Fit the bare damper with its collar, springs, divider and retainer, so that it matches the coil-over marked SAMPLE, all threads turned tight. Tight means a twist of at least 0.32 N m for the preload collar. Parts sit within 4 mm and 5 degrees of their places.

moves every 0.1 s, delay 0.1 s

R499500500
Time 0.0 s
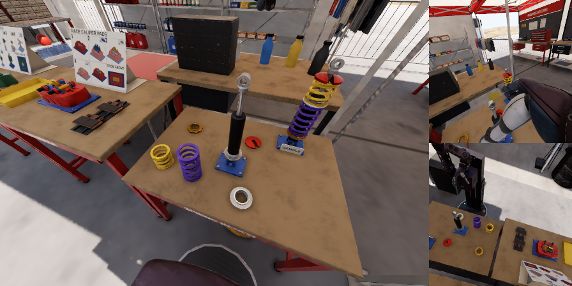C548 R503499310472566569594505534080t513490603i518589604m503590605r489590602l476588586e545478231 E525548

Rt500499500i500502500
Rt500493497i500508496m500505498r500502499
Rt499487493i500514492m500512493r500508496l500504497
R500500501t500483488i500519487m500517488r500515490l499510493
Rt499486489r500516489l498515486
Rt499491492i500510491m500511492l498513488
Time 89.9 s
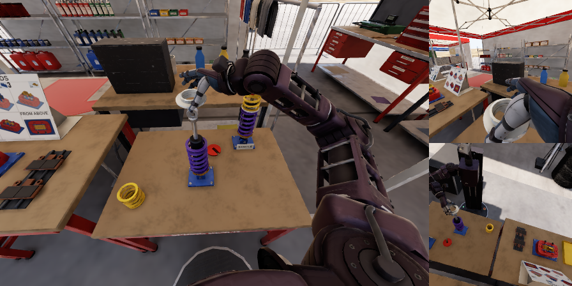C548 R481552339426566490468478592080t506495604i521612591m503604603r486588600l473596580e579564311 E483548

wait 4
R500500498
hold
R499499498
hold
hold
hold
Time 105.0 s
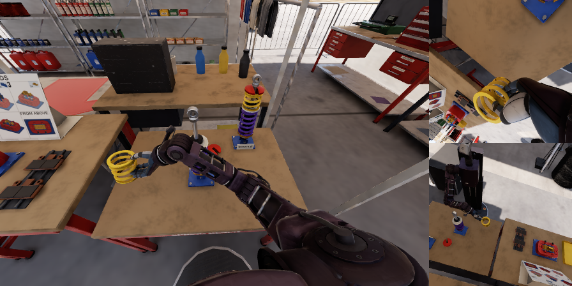C548 R432596318400492500492600500033t522542598i516589603m502587605r489586602l477585588e531611297 E483548

R515443509500496503500e504471525
R515443508500495502500e498474520
R516443508501495502500e496473518
R515445509501496502500e499469519
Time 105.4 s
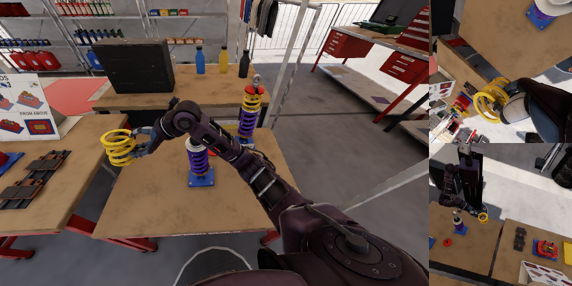C548 R439573322401491494491600500033t522542598i516589603m502587605r489586602l477585588e532598309 E483548

R516446510501496502500e507462521
R520447511500497502500e516458521
R525450510500498502500e522460517
R532454511500499503500e528464512
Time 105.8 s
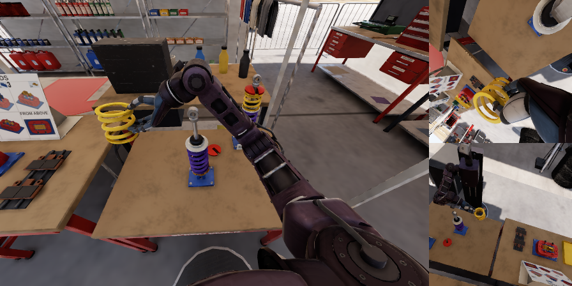C548 R447551327401489490489599499033t522542598i516589603m502587605r489586602l477585588e535582317 E483548

R538460511501501503500e537467507
R544470512501503502500e549471501
R548479512500504502500e558474494
R551488512500506503500e563480486
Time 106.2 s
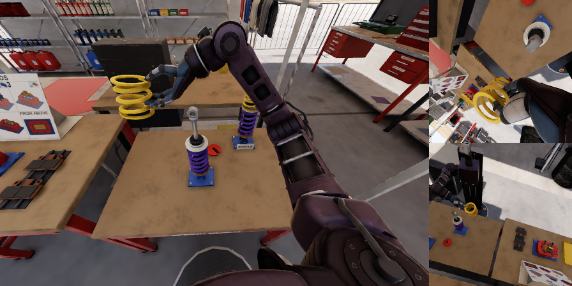C548 R463537333401487492487599500033t522542598i516589603m502587605r489586602l477585588e550568321 E483548

R552495512500507503500e563484479
R551501511500507502500e559487474
R547503511501507502500e551491472
R536504508501506502500
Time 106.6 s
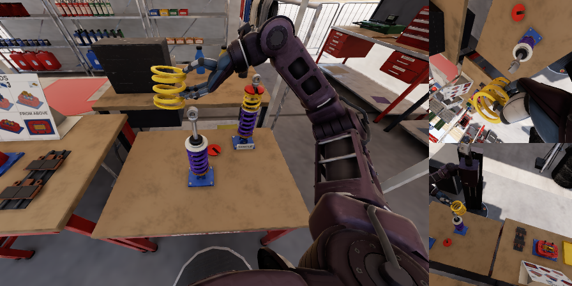C548 R485536339401484502484599501033t522542598i516589603m502587605r489586602l477585588e575560313 E483548

R524503505500504502500
R511500501
hold
hold
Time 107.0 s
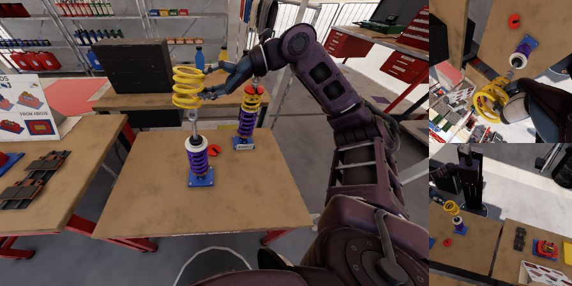C548 R494537341402483507483599502033t522542598i516589603m502587605r489586602l477585588e585560306 E483548

hold
R499499499
hold
hold
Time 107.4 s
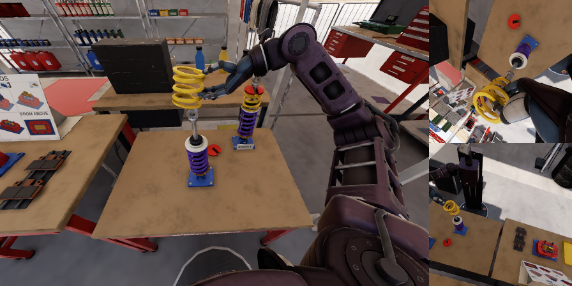C548 R494537341402483507483599502033t522542598i516589603m502587605r489586602l477585588e585560306 E483548

R499498498
R499498498501500501500
hold
hold
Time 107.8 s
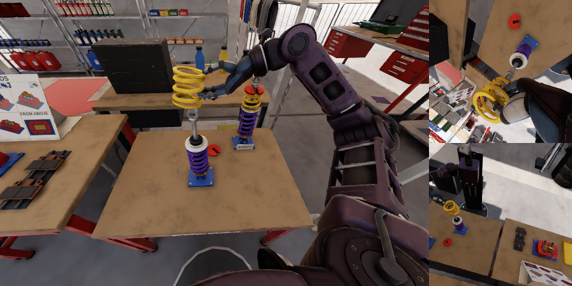C548 R494537341402483506483598503033t522542598i516589603m502587605r489586602l477585588e586560306 E483548

hold
R499498498
R499497497
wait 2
R499498498500500501500
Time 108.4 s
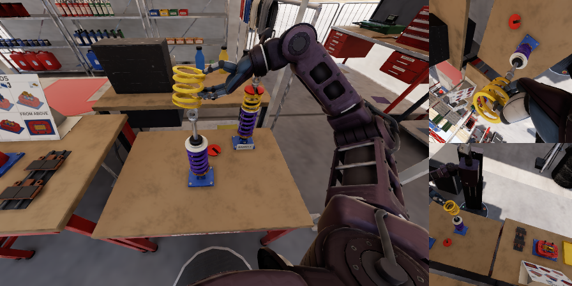C548 R494537341402483506483598503033t522542598i516589603m502587605r489586602l477585588e586560306 E483548

hold
hold
R498498497502501499500
R497498496505501496500
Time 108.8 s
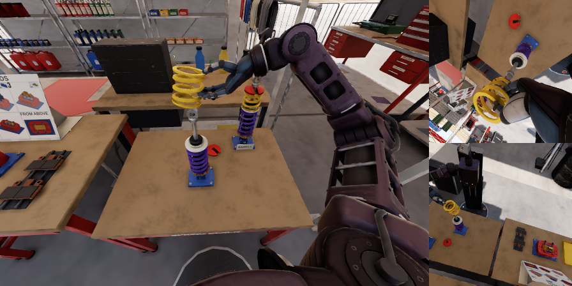C548 R494537341402482507483598502033t522542598i516589603m502587605r489586602l477585588e586560306 E483548

R497497495508501492500e500487501
R496499494509501490500e500483501
R496506494510501490500e502488499
R497518494508500491500
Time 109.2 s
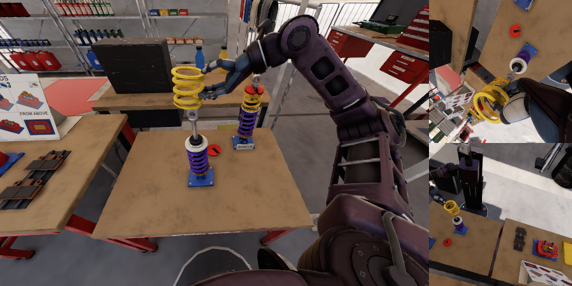C548 R493537340401492507493599512033t522542598i516589603m502587605r489586602l477585588e585555307 E483548

R498533496505500495500
R499546498
R499553498
R499553498
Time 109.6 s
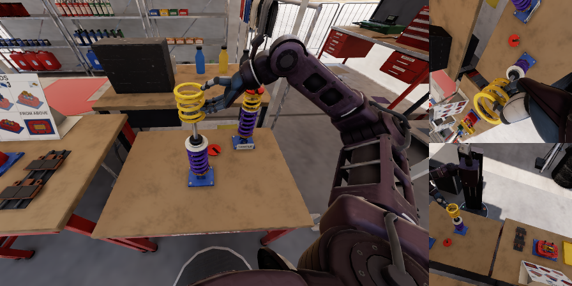C548 R492550339400500507502598520033t522542598i516589603m502587605r489586602l477585588e588558304 E483548

R499549498
R500542498
R500531498
R499521498
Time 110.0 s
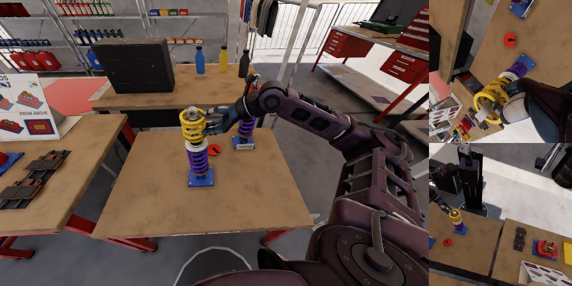C548 R492571339400500507501598520033t522542598i516589603m502587605r489586602l477585588e592565300 E483548

R499514499
R499511498
R500506498
R499501498
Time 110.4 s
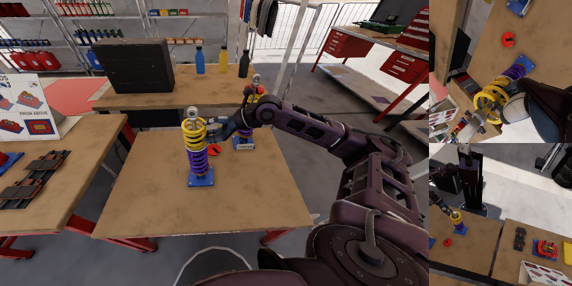C548 R492579339400500507502598520033t521542598i516589603m502587605r489586602l477585588e593568298 E483548

hold
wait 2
R499499498500500500500t499514491i501489503m501490501r500499500
Rt500501500i500500501m500500501r500500501
Rt500498500i500502499m500502500r500502500l500502499
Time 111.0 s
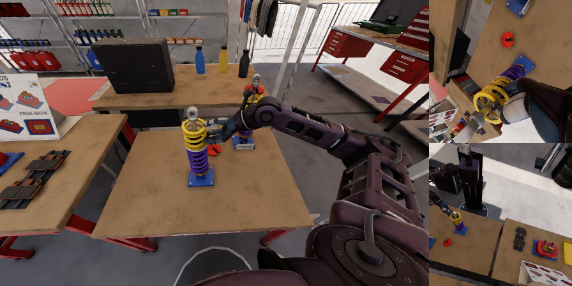C548 R492580339400501507502598520033t522542598i516589603m502588605r489586602l477585588e593568298 E483548

Rt500496500i500503497m500504498r500505499l500504498
Rt497480504i500509493m500509494r500510495l500506496
R500500499t494458506i501514489m501513491l500509494
R506500499t494462506m502508495r501503499l500506496
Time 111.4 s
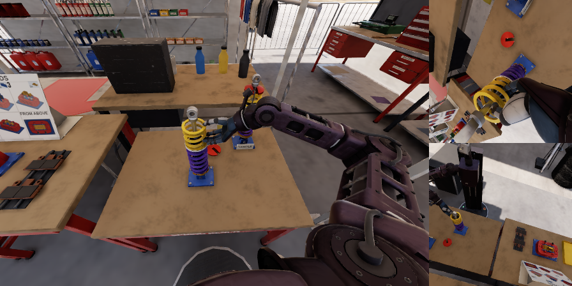C548 R492579339400500507502598520044t521536599i516594601m502593603r489592601l477588586e592568299 E483548

R514501499t494473502i501507496m502505498r501497502l499502499
R522501498t496487500i501502500m501503500r501492504l500495503
R526500497i500495505m500498502r500491503l500493504
R524499497i500492506m500494504r500493501l500495504
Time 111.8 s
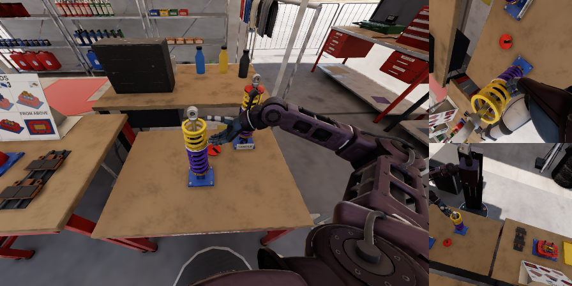C548 R498580338400500507502598520080t514497605i517605594m503601599r490593601l476591583e597567295 E483548

R519500498t499499500i500490507m500491505r500496500l500497502
R510500499i500490506m500490505l500497502
Ri500490505m500490503
Ri500490504m500492502l500499501
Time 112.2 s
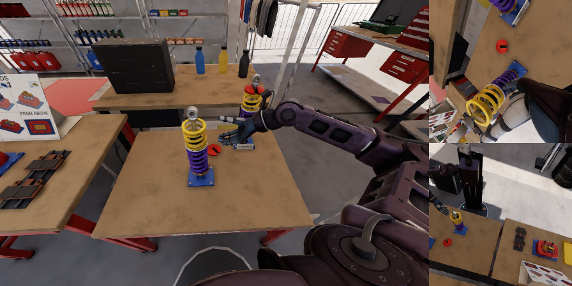C548 R506580338400500507502598520080t513494605i518595601m503593604r490585602l477585587e601563289 E483548

Ri500492503
Rm500498500
hold
hold
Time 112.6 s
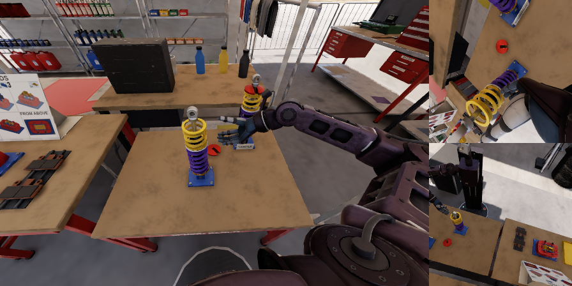C548 R506580338400500507502598520078t513494605i517585605m503585606r490585602l477584588e602563289 E483548

R499500500
hold
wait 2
R499503502503500498500t500490496i500512494m500513496r500512496l500510493
R499507506506500496500t498485493i500516492m500516494r500513495l500511492
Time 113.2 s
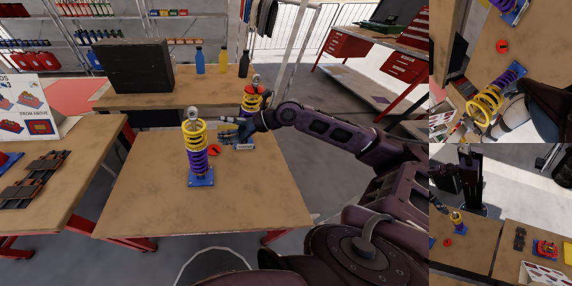C548 R506580338400500507502598520078t513494605i517584606m503585605r490586602l477584588e602563289 E483548

R499513511509500493500r500513495
R499517514512499491500i500507496
R499520515514499490500t501497498r500503498
R499522516515498489500
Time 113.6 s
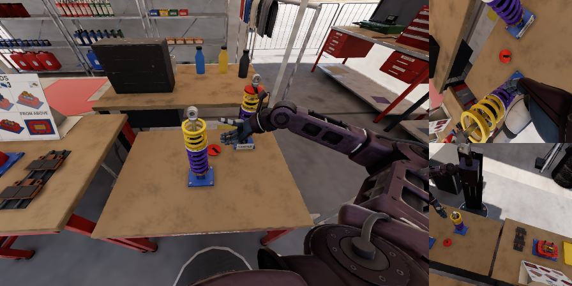C548 R506586343401510506511593534080t511480598i517600598m503600599r490600597l477593582e600565291 E483548

R499522517515498489500
R499523517515497489500l499503498
R499522516515497490500
R498522515515497490500l499503497
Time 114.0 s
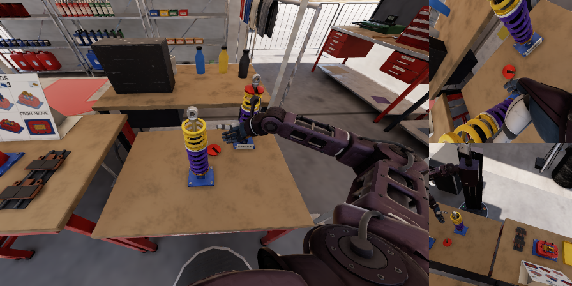C548 R506596350403523506523581554080t513479597i517600598m503601599r490600596l477594581e597569293 E483548

R498522515515496489500l500503497
R498522516514495489500l500502498
R498523516514495489500
R498523515514495489500
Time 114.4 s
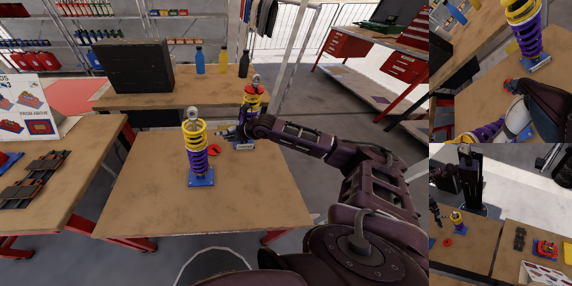C548 R506606357407536506529564571080t513479597i517600598m503601599r490601596l477595580e593574296 E483548

R498523515514494489500
R498523515514493490500
R497523515513493490500
R497523514513493489500
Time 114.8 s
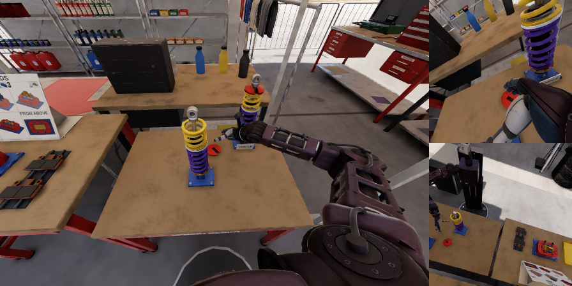C548 R505616364413549505529543585080t513479597i517600598m503601599r490601596l477595580e589578298 E483548

R497523515513492489500
R497523515513491490500
R497522514512491490500e487505508
R497523514512491489500
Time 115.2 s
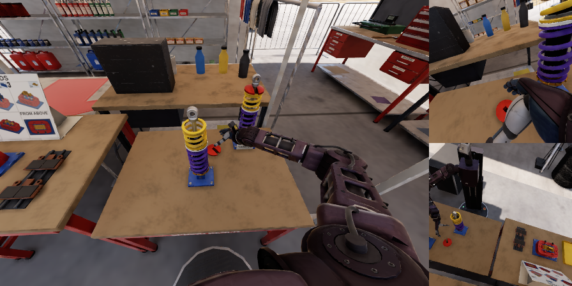C548 R504627370420560505523522595080t513479597i517600598m503601599r490601596l477595580e584583301 E483548

R497523515512490489500
R496524515511490490500
R496523514510489490500
R496524514510489490500
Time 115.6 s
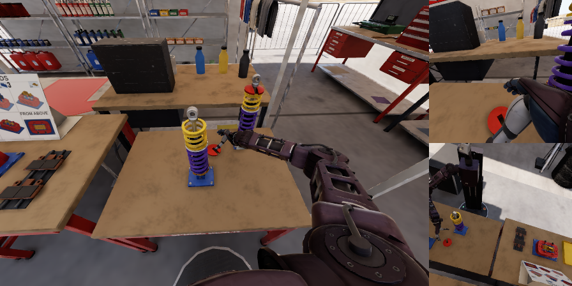C548 R503637377429571504510504599080t513479597i517600598m503601599r490601596l477595580e577585305 E483548

R497522514510489490500
R497520512509490491500
R498515510507492492500
R499510507505495495500
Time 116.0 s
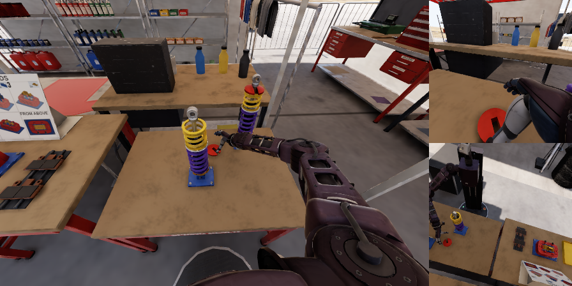C548 R502647382439579504493490599080t513479597i517600598m503601599r490601596l477595580e568584310 E483548

R500504503502497497500
R500501500
hold
hold
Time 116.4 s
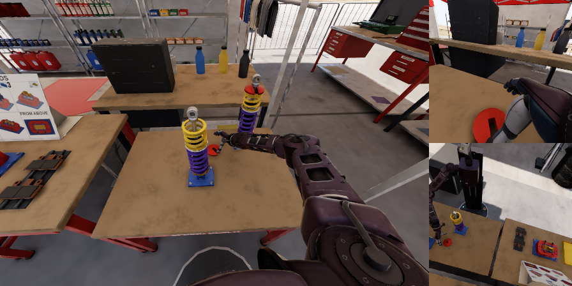C548 R503649384442581504489487599080t513479597i517600598m503601599r490601596l477595580e563581313 E483548

R499499499
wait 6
R500499498
hold
hold
hold
R495507500
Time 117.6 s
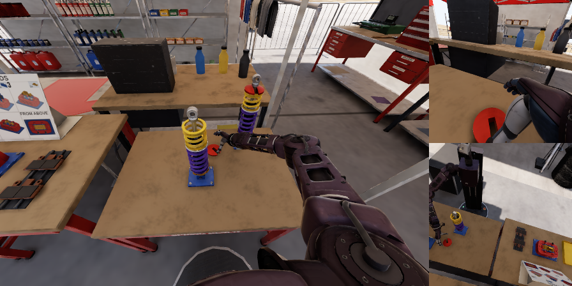C548 R503649384442581504489488599080t513479597i517600598m503601599r490601596l477595580e563581313 E483548

R492517500
R488526500
R488530500
R490527500
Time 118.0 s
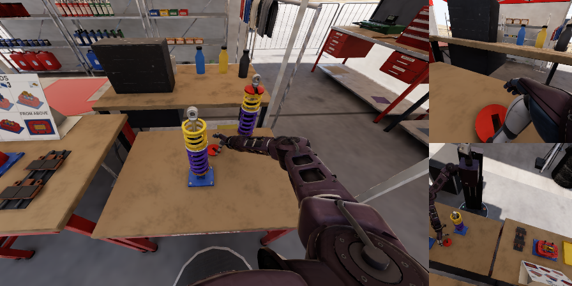C548 R500656384442581504489488599080t513479597i517600598m503601599r490601596l477595580e557585314 E483548

R494521500
R497511499
hold
hold
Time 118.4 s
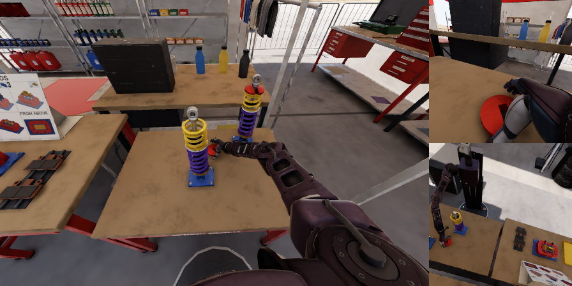C548 R497665384442581503489488599080t513479597i517600598m503601599r490601596l477595580e546590313 E483548

hold
Rt503499501i503508495m500497503r500492504l499493505
Rt502508505r499488504l498492506
Rt499513506m500498503r498488504l496490507
